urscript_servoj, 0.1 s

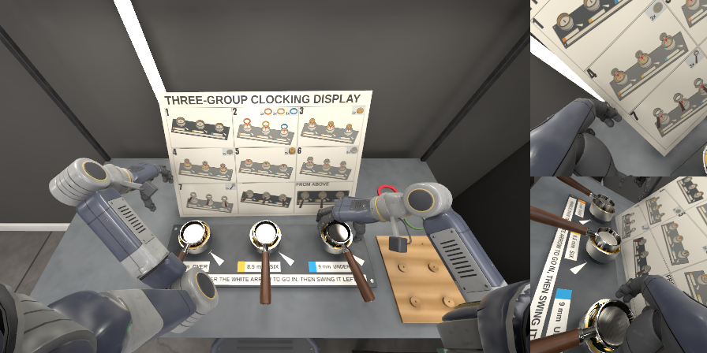R joints 91 43 -95 111 73 -79 -44, 354 -200 78, -8 4 -100, 45 89 0, 83, tips 13 -3 124, 24 95 125, 7 96 125, -10 41 62, -21 40 56. L joints -20 24 55 111 7 -99 -44, 453 299 121, 0 0 -100, -98 17 0, 81, tips 15 1 124, 24 -94 125, 6 -95 125, -10 -40 66, -22 -39 59. Torso joints 664. Base. Head 0 53. Camera 107 -1 659, 60 0 -80, 0 -100 0
servoj([1.5797, 0.7469, -1.6533, 1.9341, 1.2776, -1.3809, -0.7694]) # right
rq_move(34) # right
set_thumb([0.013, -0.003, 0.124]) # right
set_index([0.024, 0.095, 0.125]) # right
set_middle([0.007, 0.096, 0.125]) # right
set_ring([-0.010, 0.041, 0.062]) # right
set_little([-0.021, 0.040, 0.056]) # right
servoj([-0.3575, 0.4221, 0.9669, 1.9428, 0.1181, -1.7256, -0.7764]) # left
rq_move(41) # left
set_thumb([0.015, 0.001, 0.124]) # left
set_index([0.024, -0.094, 0.125]) # left
set_middle([0.006, -0.095, 0.125]) # left
set_ring([-0.010, -0.040, 0.066]) # left
set_little([-0.022, -0.039, 0.059]) # left
set_torso([0.664])
set_base([0.000, 0.000, 0.0000])
set_head([0.0002, 0.9252])

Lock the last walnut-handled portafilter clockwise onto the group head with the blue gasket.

servoj([1.5793, 0.7481, -1.6513, 1.9343, 1.2796, -1.3826, -0.7697]) # right
rq_move(41) # right
set_thumb([0.015, -0.001, 0.125]) # right
set_index([0.024, 0.095, 0.126]) # right
set_middle([0.007, 0.094, 0.125]) # right
set_ring([-0.010, 0.041, 0.065]) # right
set_little([-0.021, 0.040, 0.058]) # right
set_thumb([0.016, 0.001, 0.124]) # left
set_middle([0.006, -0.094, 0.125]) # left
set_ring([-0.010, -0.040, 0.065]) # left
set_little([-0.021, -0.039, 0.059]) # left
set_base([0.000, 0.000, 0.0002])
